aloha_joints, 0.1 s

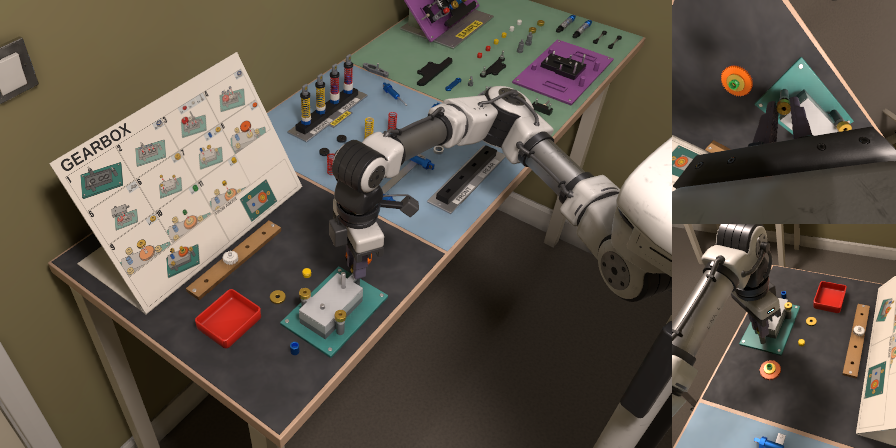R joints 17 95 -76 112 100 -101 -154, 583 282 65, 0 0 -100, -94 33 0, 18. Torso joints 513. Camera -7 815 952, 55 -45 -70, -64 -77 0
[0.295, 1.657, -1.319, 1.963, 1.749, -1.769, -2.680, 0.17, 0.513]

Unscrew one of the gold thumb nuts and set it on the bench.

[0.310, 1.714, -1.340, 1.961, 1.792, -1.727, -2.525, 0.08, 0.513]
